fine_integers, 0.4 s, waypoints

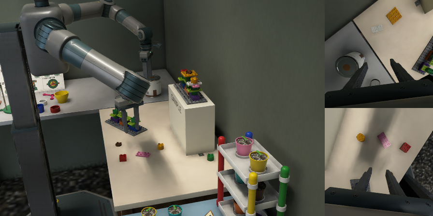R 374 -215 90, 0 0 -100, -97 -25 0, 48. L 579 248 178, 0 0 -100, -48 -88 0, 80. Base. Camera 109 -1808 911, 24 88 -41, 96 -28 -5
37440,-21450,8951,-24840,19223,13,4848,57945,24789,17762,-30421,7824,13,7960,0,0,0

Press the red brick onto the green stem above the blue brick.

30100,-33793,5011,-19864,24370,39,4848,57921,24733,17801,-30415,7822,15,7960,11,-9,-3
